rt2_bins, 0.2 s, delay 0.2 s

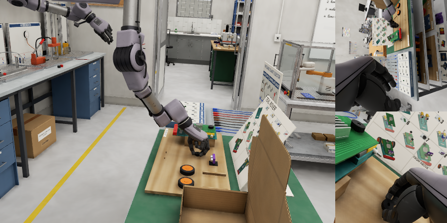R 222 -439 32, 1 -3 -100, 49 -87 3, 18, tips 15 29 124, 22 63 125, 5 60 125, -11 40 60, -27 38 55. L 399 310 431, 65 0 -76, 14 98 11, 24, tips 15 -27 124, 22 -66 125, 5 -67 125, -11 -40 66, -27 -38 59. Base. Camera -817 -988 597, 78 54 -31, 58 -81 6

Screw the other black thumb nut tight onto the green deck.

0 128 128 132 128 128 128 247 128 128 128 128 128 128 128 128 128 128 129 127 128 128 127 128 128 128 128 128 128 189 128 128 128 128 128 128 128 128 128 128 128 128 128 128 128 128 128 128
